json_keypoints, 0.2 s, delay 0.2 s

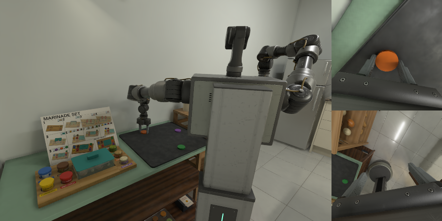R 561 -279 1179, 0 0 -100, 0 -100 0, 110. L 502 585 797, 0 0 -100, -11 -99 0, 55. Base. Camera -736 129 1402, 93 20 -30, 22 -98 3
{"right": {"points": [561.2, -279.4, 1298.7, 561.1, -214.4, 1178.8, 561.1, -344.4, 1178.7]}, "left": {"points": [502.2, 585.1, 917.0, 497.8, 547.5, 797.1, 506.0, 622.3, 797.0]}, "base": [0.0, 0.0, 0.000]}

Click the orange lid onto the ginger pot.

{"right": {"points": [561.0, -279.5, 1298.8, 561.0, -214.4, 1178.8, 561.0, -344.4, 1178.8]}, "left": {"points": [484.5, 586.0, 945.8, 480.8, 554.1, 825.9, 487.8, 617.5, 825.8]}, "base": [-0.1, 0.0, 0.000]}
